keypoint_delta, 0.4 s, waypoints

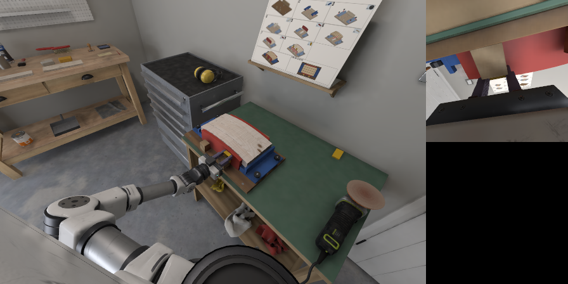R 62 582 499, 76 -1 65, -65 0 76, 33. Base. Head 22 45. Camera 661, 0 71 71, 100 0 0

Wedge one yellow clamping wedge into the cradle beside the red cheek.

R501511501480500525522500475 B500500500 E500500
